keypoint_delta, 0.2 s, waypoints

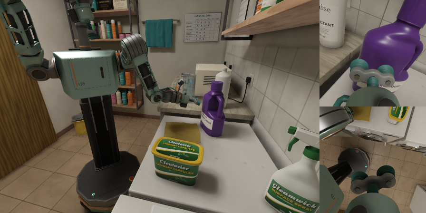R -242 -23 583, 20 98 3, 22 -1 -97, 40. L 219 306 772, 98 22 1, 2 -6 -100, 40. Camera 466, 0 40 92, 100 1 0

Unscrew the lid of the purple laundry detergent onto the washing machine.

R501500501499500499499499499 L506449510482537474492544473
